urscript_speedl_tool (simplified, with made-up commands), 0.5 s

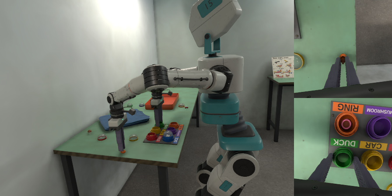R 40 453 1155, 0 100 0, -36 0 -93, 59. L -169 456 866, 0 100 0, -23 0 -97, 13. Base. Camera 485, -2 24 97, 100 9 0

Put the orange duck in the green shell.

right: speedl(in_tool([0.003, -0.043, -0.051, 0.00, 0.00, 0.03]), a=5)
right: rq_move(137)
left: speedl(in_tool([0.023, -0.058, -0.068, 0.00, 0.00, -0.29]), a=5)
left: rq_move(237)
set_base([0.000, 0.000, 0.000])
